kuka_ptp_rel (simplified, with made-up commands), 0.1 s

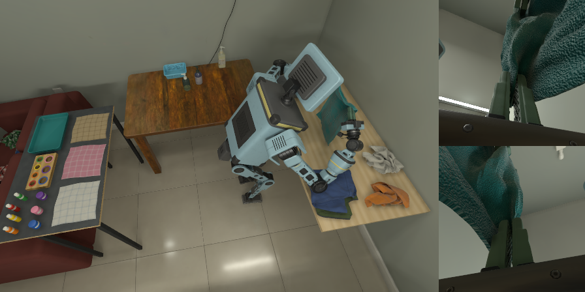R joints 64 24 -10 118 120 -44 -29, 468 -103 1203, 11 88 45, -98 3 18, 4. L joints 99 57 -66 117 29 30 76, 469 93 1198, 9 -89 45, 98 0 -20, 7. Torso joints 377. Base. Camera -369 -883 2207, 5 55 -83, 99 -15 -4

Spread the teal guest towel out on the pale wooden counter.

R: PTP_REL {A1 0.27, A2 -1.66, A3 0.78, A4 -1.71, A5 1.12, A6 -3.22, A7 -5.03}
R: GRIP(0.0)
L: PTP_REL {A1 -0.30, A2 -0.90, A3 0.10, A4 -1.63, A5 -1.89, A6 2.56, A7 -1.89}
L: GRIP(6.9)
